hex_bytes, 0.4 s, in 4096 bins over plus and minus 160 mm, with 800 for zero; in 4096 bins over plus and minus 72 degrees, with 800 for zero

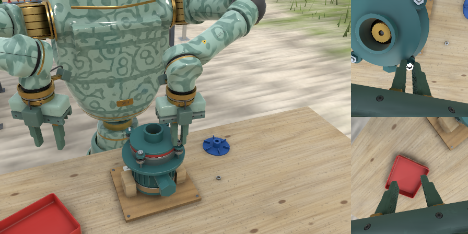R -269 478 554, -1 100 1, 99 1 -15, 42. L 28 516 622, 1 100 -1, 96 0 27, 12. Base. Camera 720, 2 58 81, 100 -4 0

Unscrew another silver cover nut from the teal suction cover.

8008008008008008009E87FF8057D77FF8053C5FFF800800800
